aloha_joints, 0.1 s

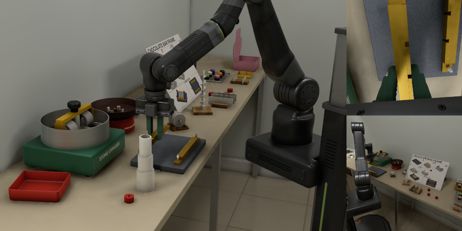R joints -82 40 81 0 59 138, 197 510 94, 0 0 -100, -83 -55 0, 20. Torso joints 408. Base. Camera -942 1327 639, 75 -58 -32, -61 -79 1
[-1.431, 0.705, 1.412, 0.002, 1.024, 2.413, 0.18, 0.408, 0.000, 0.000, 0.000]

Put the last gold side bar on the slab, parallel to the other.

[-1.420, 0.701, 1.420, 0.002, 1.021, 2.406, 0.00, 0.408, 0.000, 0.000, 0.000]
